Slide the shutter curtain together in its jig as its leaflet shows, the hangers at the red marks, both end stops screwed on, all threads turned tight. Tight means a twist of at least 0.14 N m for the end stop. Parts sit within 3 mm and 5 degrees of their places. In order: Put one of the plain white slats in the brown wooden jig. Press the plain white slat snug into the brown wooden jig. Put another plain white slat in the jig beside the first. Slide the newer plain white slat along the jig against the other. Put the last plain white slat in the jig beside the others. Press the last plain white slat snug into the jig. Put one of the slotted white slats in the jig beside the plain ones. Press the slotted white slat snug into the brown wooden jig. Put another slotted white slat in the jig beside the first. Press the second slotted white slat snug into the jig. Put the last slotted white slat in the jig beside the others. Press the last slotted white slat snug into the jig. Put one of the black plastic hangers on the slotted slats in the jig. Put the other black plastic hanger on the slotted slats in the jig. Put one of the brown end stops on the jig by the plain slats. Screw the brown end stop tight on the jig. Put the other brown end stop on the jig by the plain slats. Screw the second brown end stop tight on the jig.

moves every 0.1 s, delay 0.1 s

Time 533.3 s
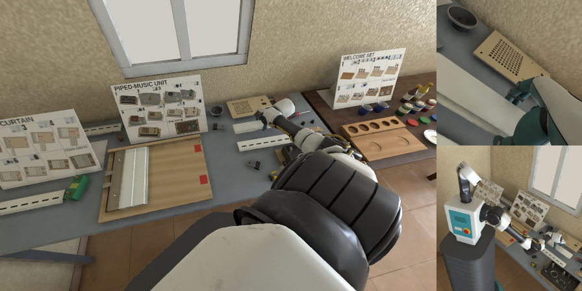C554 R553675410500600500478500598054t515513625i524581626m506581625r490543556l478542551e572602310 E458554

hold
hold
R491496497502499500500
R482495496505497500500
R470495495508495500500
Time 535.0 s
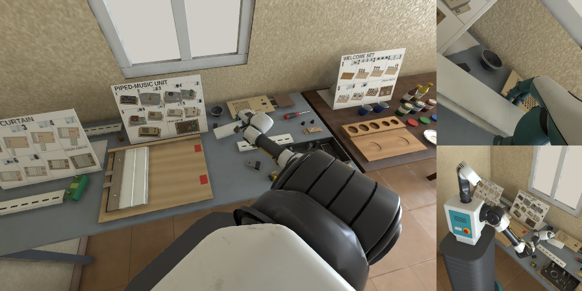C554 R526675408498597526465475590054t515513625i524581626m506581625r490543556l478542551e564614301 E458554

B498500504
B494500512
B489500521
B484499529
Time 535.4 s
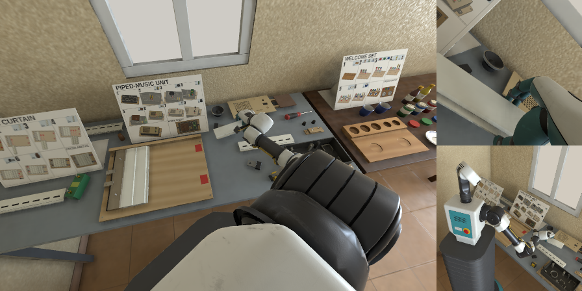C555 R527675408498597525465475590054t515513625i524581626m506581625r490543556l478542551e565614300 E458554

B479499538
B475499546
B472499553
B468498560
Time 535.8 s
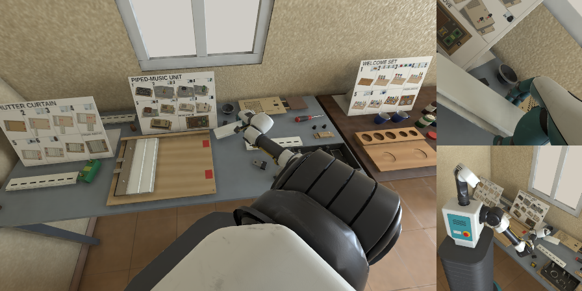C554 R527675408498597525465475590054t515513625i524581626m506581625r490543556l478542551e565614300 E458554

B464497567
B462497571
B460497576
B458497580
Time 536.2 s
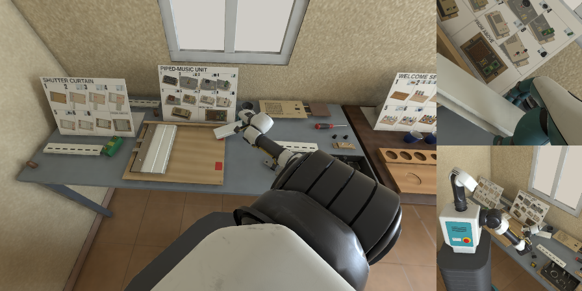C554 R527675408498597525465475590054t515513625i524581626m506581625r490543556l478542551e565614301 E458554

B456497583
B455496585
B454496586
B454496586
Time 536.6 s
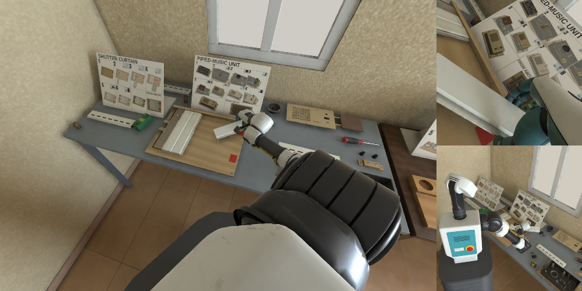C554 R527675408498597525465475590054t515513625i524581626m506581625r490543556l478542551e565614301 E458554

R500498499 B455496586
B455496586
B457497582
B458497578
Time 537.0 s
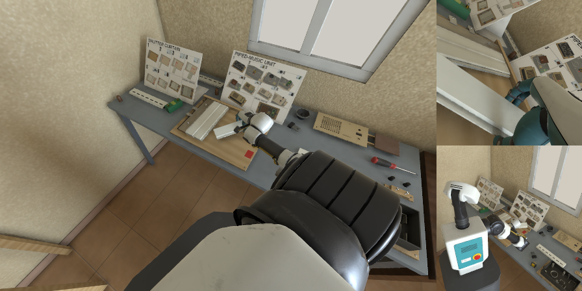C554 R527675408498597526465475590054t515513625i524581626m506581625r490543556l478542551e564614301 E458554

B461497573
B463497569
B467498562
B470498556
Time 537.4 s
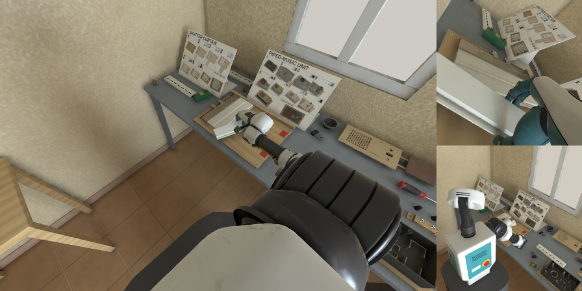C554 R527674408498597526465475590054t515513625i524581626m506581625r490543556l478542551e564614301 E458554

B475499549
B479499541
B483499532
B487499524
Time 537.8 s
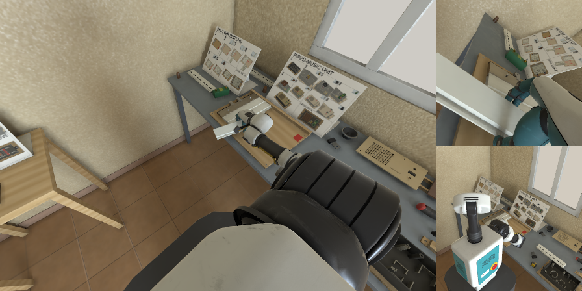C554 R526675408498597526465475590054t515513625i524581626m506581625r490543556l478542551e564614301 E458554

B492500515
B497500506
hold
hold
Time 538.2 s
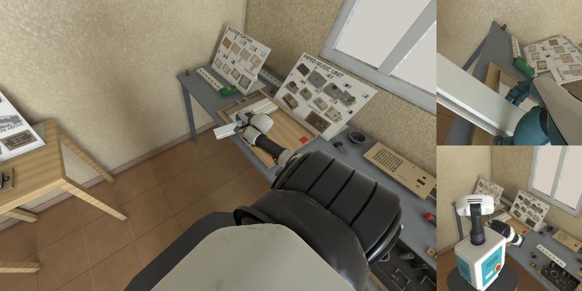C554 R526674408498597526465475590054t515513625i524581626m506581625r490543556l478542551e564614301 E458554

hold
Rt501517498i499492499m501492499
hold
hold
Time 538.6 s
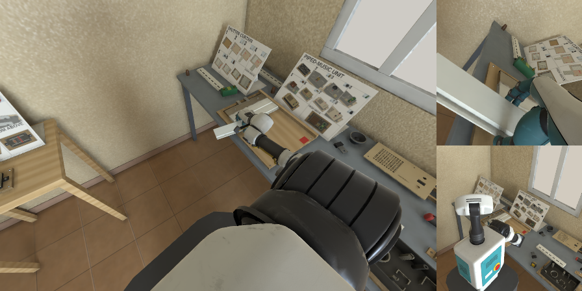C554 R527675408498597525465475590054t515513625i523581625m507582625r490543556l478542551e564614301 E458554

hold
hold
R492498501498498499500
R484497502495496498500
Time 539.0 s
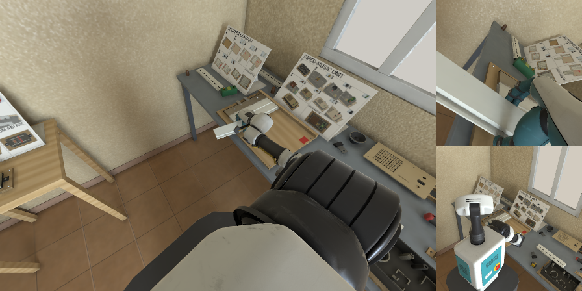C554 R526675408498597526465475590054t515513625i523581625m507582626r490543556l478542551e564614301 E458554

R478497503494495498500
R476498503493494498500
R467501505489492498500
R457503507486489497500
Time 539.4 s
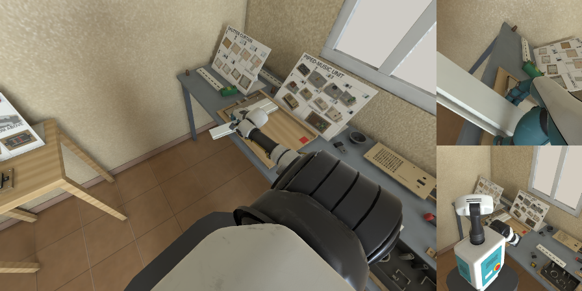C554 R519675409499598518458483589054t515513625i523581625m507582626r490543556l478542551e558616305 E458554

R457503506487489498500
R467503504490491499500
R484501501495495499500
R495498499
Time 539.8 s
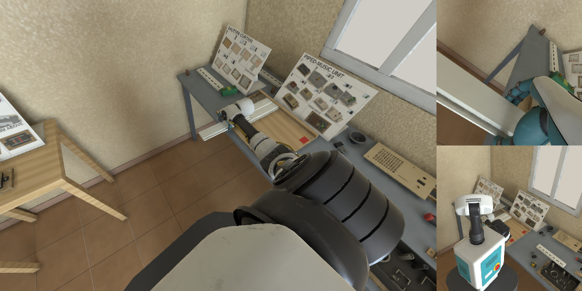C554 R504677411500600500446500584054t515513625i523581625m507582626r490543556l478542551e540615315 E458554

hold
hold
Rt502517497
R499498499
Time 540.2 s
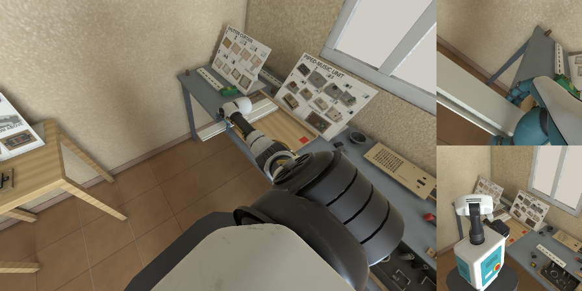C554 R503677411501600499444501583054t515513625i523581625m507582626r490543556l478542551e538615316 E458554

R498499495
R496499487
R493500474499500500500
R490501463499501501500
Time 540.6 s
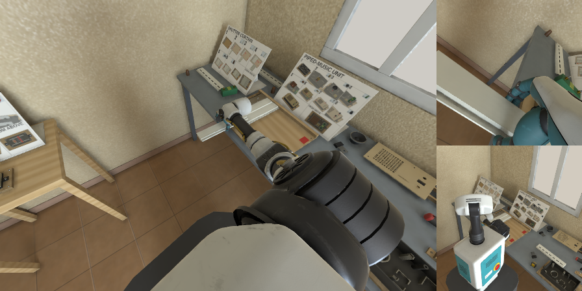C555 R502677409501600499444501583054t515513624i523582625m507582626r490543556l478542551e539616314 E458554

R488502456499501501500
R488502455
R489503462499500500500
R492507474
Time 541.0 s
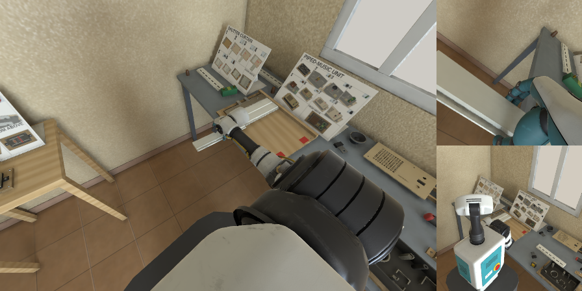C554 R497679391500600498445501584054t515513624i523582625m507582626r490543556l478542551e547623300 E458554

R497509487
R501509497
R503506501
R502502501
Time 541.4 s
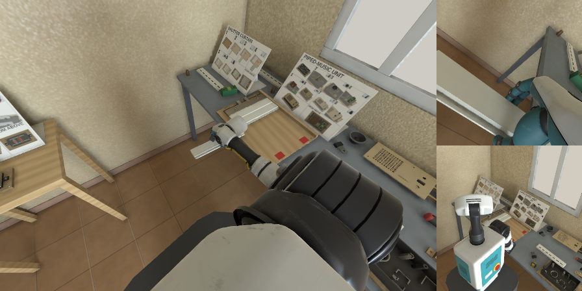C554 R496682386500600497445502584054t515513624i523582625m507582626r490543556l478542551e547624297 E458554

hold
R500498499500500500500
R499498499
hold
hold
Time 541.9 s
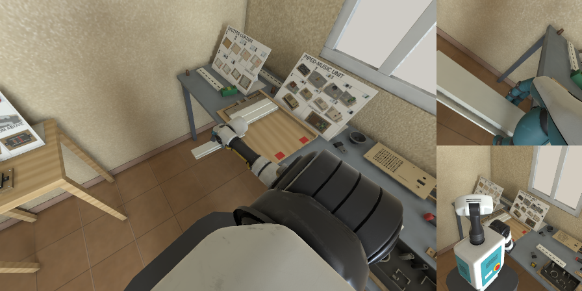C554 R497683387500600497445502584054t515513624i523582625m507582626r490543556l478542551e547624297 E458554

R499499500
hold
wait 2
R501499499500499500500
R503501500501499500500
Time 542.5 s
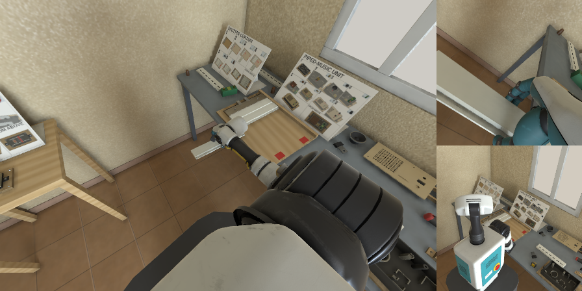C554 R497683387500600497445502584054t515513624i523582625m507582626r490543556l478542551e547624298 E458554

R505501501
R505501502
R505500503
R505499503
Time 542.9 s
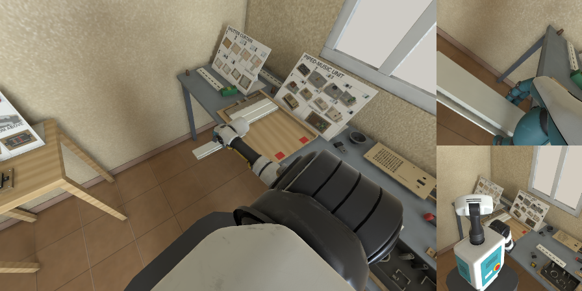C554 R499685388500600498444502583054t515513624i523582625m507582626r490543556l478542551e548623298 E458554

hold
Rt501516498m499491498
hold
hold
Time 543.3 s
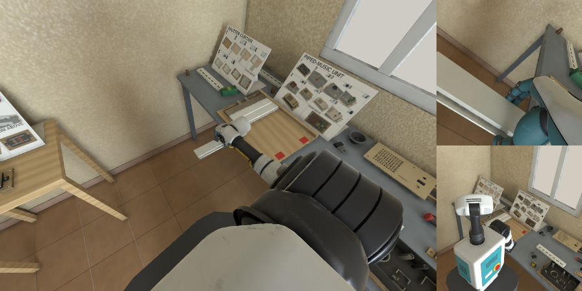C554 R500685388500600498444502583054t515513624i523582625m507582626r490543556l478542551e548623298 E458554

R508498505t501524496i499488499m499488497
R518498511500499499500t501526495i499487499m499487497
R529498519501500499500t501527495
R534498523501500499500m500487497
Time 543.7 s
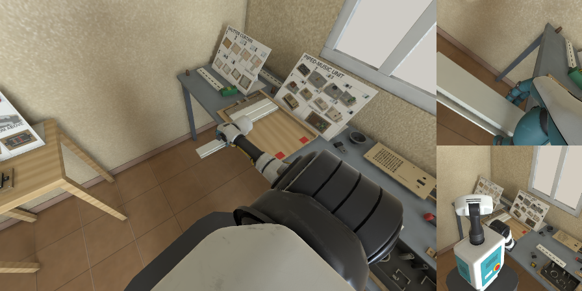C554 R505685392500600498444502583053t515513624i523581625m506581625r490543556l478542551e551620302 E458554

R538498525
R537497525501500499500
R531497521
R523497515
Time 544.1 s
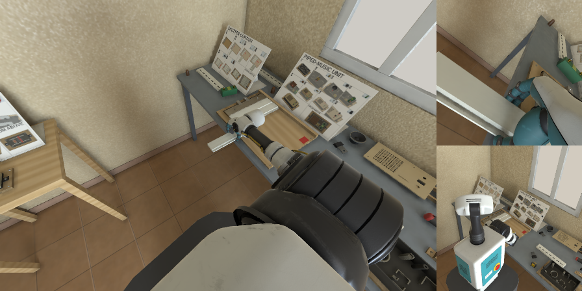C554 R520685402502600499444502583053t515513624i523581626m506581625r490543556l478542551e555614309 E458554

R513497508501500500500
Rt501520497i500490499m500490498
Rt500507500i500497500m500497500
R499498498t500499500i500501500m500501500
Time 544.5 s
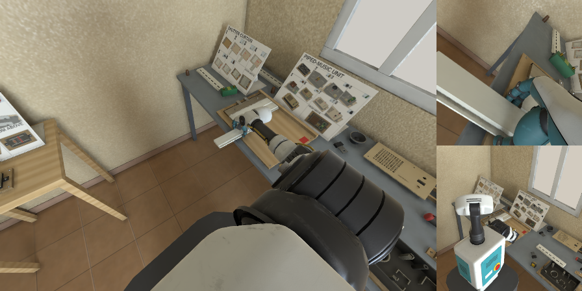C554 R525685405501600499444501583053t515513624i523581626m506581625r490543556l478542551e555613311 E458554

Rt500497500i500503500m500503500
Rt500496500i500505500m500505500
Rt500490500i500510500m500509500r500498504l500498504
Rt500493500i500506500m500506500r500499503l500499503
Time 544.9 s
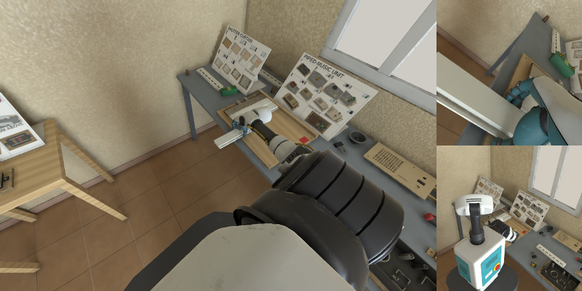C554 R525685405501600500444501583062t515508624i523586626m506586626r490543556l478542551e555613311 E458554

Rr500498506l501498506
R499497499t501500500r500500504l501499504
R499489499t500501500r500500504l500500503
R497481498501501499500r500500502l500500502
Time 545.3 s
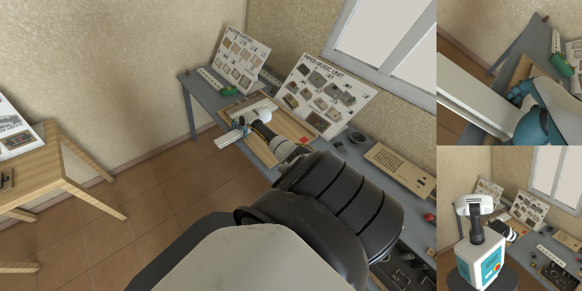C554 R525684405501600500444501583073t515503624i523591626m506591626r490541562l479539557e555613311 E458554

R490480494504506498500r500500502
R480485489507512497500
R472490486510517497500r500500501l501500501
R468493485512519497500r500499501
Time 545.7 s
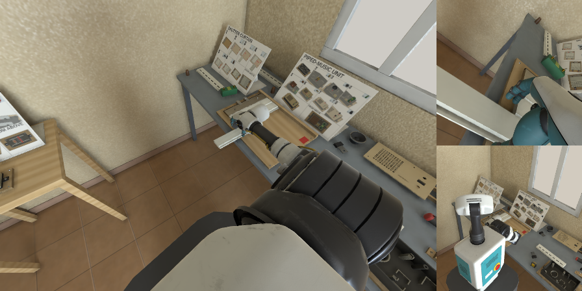C554 R519677403505600506454497589072t515503624i523591626m506591626r490541565l478539559e557617304 E458554

R465495485513520498500
R464496484514521498500r500499501
R463496484515522499500
R461496483516522500500
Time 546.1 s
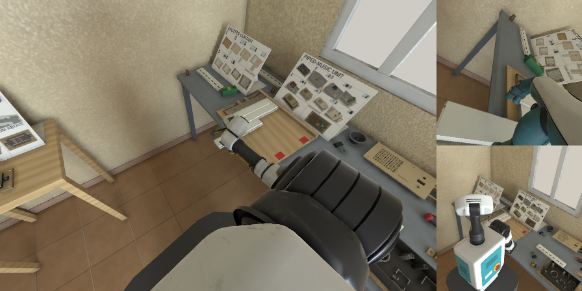C554 R508676399511597520477483596072t515503624i523591626m506591626r490540566l479539559e547625295 E458554

R460495483516522501500
R463498483515520501500
R468502486514516502500
R481509491509510501500
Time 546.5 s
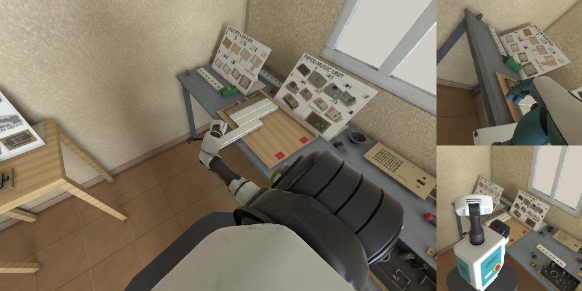C554 R492674392519591538509460591072t515503624i523591626m506591626r490540566l479539559e523632284 E458554

R494515498504504501500
R506513504
R514506508500500500500
R520500512
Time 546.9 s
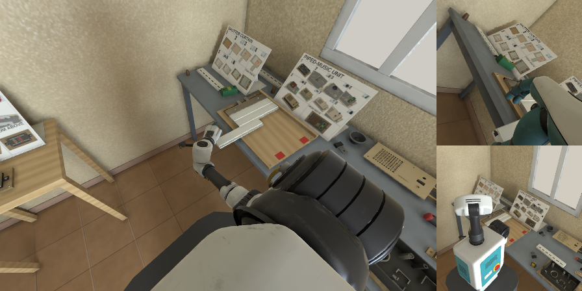C554 R490679392521588542515455588072t515503624i523591626m506591626r490540566l479539559e521631285 E458554

R525499516
R530499520
R534498523
R537498525
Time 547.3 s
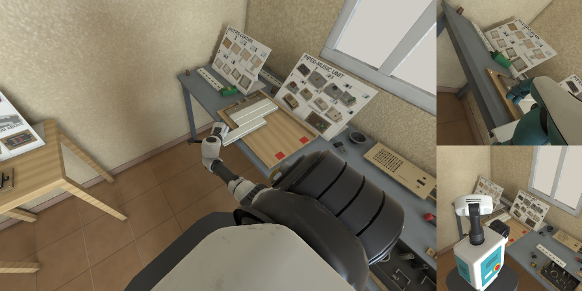C554 R500680398521589542515455588072t515503624i523591626m506591626r490540566l479539559e527630290 E458554

R538498525
R536498524
R536498524
R533498522
